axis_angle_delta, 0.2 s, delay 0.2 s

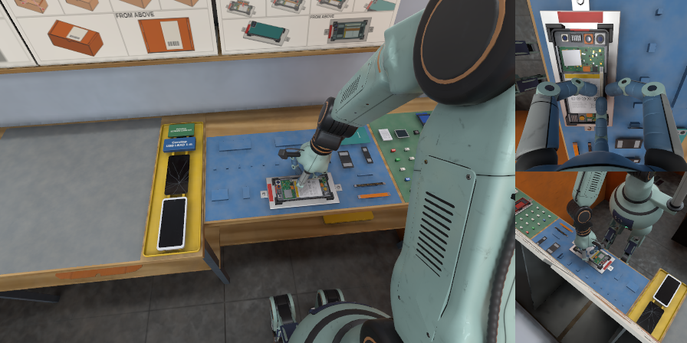R 399 32 859, 0 18 -98, 86 -49 -9, 15, tips 0 -15 132, 13 8 133, -14 8 133. Base. Camera 42 203 1488, 53 -6 -85, -10 -99 0

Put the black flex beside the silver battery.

position: -0.3 -3.3 0.0; rotation: -0.99 0.11 -0.03 1.0; gripper: 1.9; thumb: 0.0 -0.2 0.0; index: 0.2 0.1 -0.1; middle: -0.2 0.0 -0.1
